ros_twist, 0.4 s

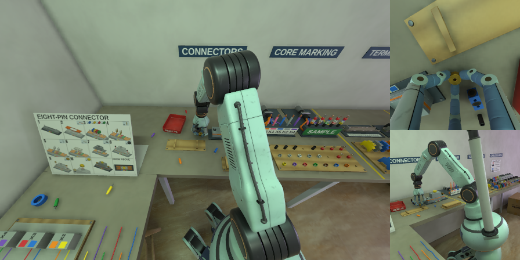R 413 -265 16, 0 0 -100, 98 -18 0, 20, tips 0 -18 146, 16 9 145, -15 8 146. Base. Head -45 45. Camera 39 153 609, 50 -50 -71, -70 -71 0

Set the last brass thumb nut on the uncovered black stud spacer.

twist: {linear: {x: 0.000, y: 0.000, z: 0.011}, angular: {x: 0.00, y: 0.00, z: 0.00}}
gripper: {position: 0.005}
thumb: {thumb_x: 0.000, thumb_y: 0.000, thumb_z: 0.000}
index: {index_x: 0.000, index_y: 0.000, index_z: 0.000}
middle: {middle_x: 0.000, middle_y: 0.000, middle_z: 0.000}
cmd_vel: {linear: {x: 0.000, y: 0.000}, angular: {z: 0.000}}
head: {pan: 0.00, tilt: 0.00}
